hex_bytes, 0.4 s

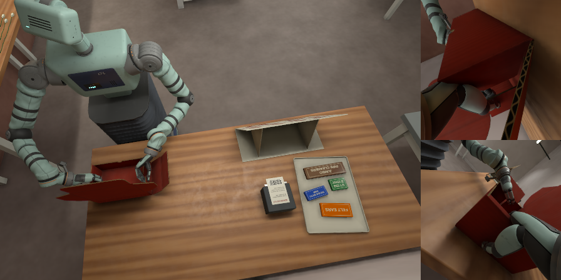R -584 1029 280, 19 98 1, 98 -19 8, 5, tips 12 32 103, 18 48 105, 3 50 105. L -337 994 275, 26 40 -88, 94 12 33, 0, tips 13 -33 104, 17 -42 105, 4 -44 105. Base. Camera 1053, -4 90 43, 100 4 0

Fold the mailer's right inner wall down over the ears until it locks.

7EC8356BA82480B802FFF8178C27897FD7687B68077A77D38057FD818800800800FFF8008008008008137F4800800800800800800
